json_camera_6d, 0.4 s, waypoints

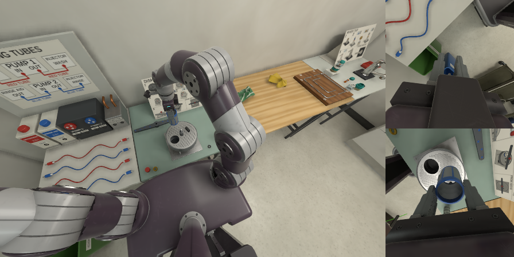R -115 -85 684, 0 50 87, -16 -86 49, 54. L -547 301 519, 1 50 86, 86 44 -27, 23. Base. Camera 1687, 0 -51 -86
{"right": {"position": [-0.115, -0.085, 0.684], "rotation": [-0.987, 0.141, -0.079, -0.162, -0.857, 0.489], "gripper": 0.054}, "left": {"position": [-0.547, 0.301, 0.519], "rotation": [0.518, -0.742, 0.425, 0.855, 0.444, -0.268], "gripper": 0.023}, "base": [0.000, 0.000, 0.000]}

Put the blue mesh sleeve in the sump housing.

{"right": {"position": [-0.116, -0.010, 0.678], "rotation": [-0.984, 0.156, -0.088, -0.179, -0.850, 0.496], "gripper": 0.044}, "left": {"position": [-0.546, 0.301, 0.518], "rotation": [0.518, -0.742, 0.425, 0.855, 0.444, -0.267], "gripper": 0.023}, "base": [0.000, 0.000, 0.000]}
